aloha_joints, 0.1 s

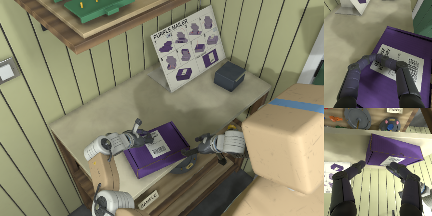R joints 59 13 -92 125 47 -110 -47, 400 -47 125, 67 12 -73, -16 99 2, 59, tips 0 -38 146, 0 38 146. L joints 63 14 -44 50 -63 -4 122, 566 43 83, 27 -75 -60, -94 -34 -1, 0, tips 0 1 142, 0 -8 145. Torso joints 506. Base. Camera -74 419 1053, 55 -39 -74, -57 -82 0
[1.097, 0.237, -0.762, 0.873, -1.108, -0.068, 2.123, 0.00, 0.000, 0.001, 0.142, 0.000, -0.008, 0.145, 1.034, 0.222, -1.604, 2.175, 0.817, -1.920, -0.823, 0.47, 0.000, -0.038, 0.146, 0.000, 0.038, 0.146, 0.506, 0.000, 0.000, 0.000]

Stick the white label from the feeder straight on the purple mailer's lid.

[1.095, 0.237, -0.768, 0.866, -1.114, -0.070, 2.123, 0.00, 0.000, 0.002, 0.141, 0.000, 0.001, 0.141, 1.035, 0.165, -1.651, 2.112, 0.820, -1.921, -0.584, 0.47, 0.000, -0.038, 0.145, 0.000, 0.038, 0.146, 0.505, 0.000, 0.000, 0.000]
